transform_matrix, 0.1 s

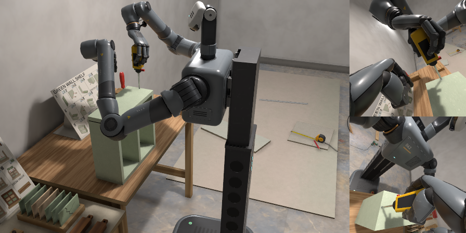R 392 -97 464, 17 20 -96, -82 57 -3, 38, tips 9 19 122, 26 69 124, 6 78 125, -14 65 121. L 493 -32 432, -5 -31 -95, -13 95 -30, 0, tips 23 -44 81, 23 -47 124, 6 -44 75, -13 -40 67. Base. Camera -254 1461 1092, 26 -84 -48, -96 -28 -1
right matrix: -0.541 -0.823 0.173 0.392 -0.798 0.567 0.203 -0.097 -0.265 -0.028 -0.964 0.464; gripper: 0.038; thumb: 0.009 0.019 0.122; index: 0.026 0.069 0.124; middle: 0.006 0.078 0.125; ring: -0.014 0.065 0.121
left matrix: -0.990 -0.127 -0.053 0.493 -0.105 0.946 -0.308 -0.032 0.089 -0.299 -0.950 0.432; gripper: 0.000; thumb: 0.023 -0.044 0.081; index: 0.023 -0.047 0.124; middle: 0.006 -0.044 0.075; ring: -0.013 -0.040 0.067
base: 0.000 0.000 0.000

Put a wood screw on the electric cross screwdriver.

right matrix: -0.558 -0.811 0.178 0.397 -0.786 0.585 0.201 -0.097 -0.267 -0.028 -0.963 0.452; gripper: 0.023; thumb: 0.024 0.075 0.094; index: 0.023 0.036 0.110; middle: 0.006 0.057 0.119; ring: -0.014 0.063 0.120
left matrix: -0.990 -0.128 -0.056 0.496 -0.105 0.946 -0.308 -0.033 0.092 -0.299 -0.950 0.431; thumb: 0.023 -0.045 0.081; index: 0.024 -0.047 0.124
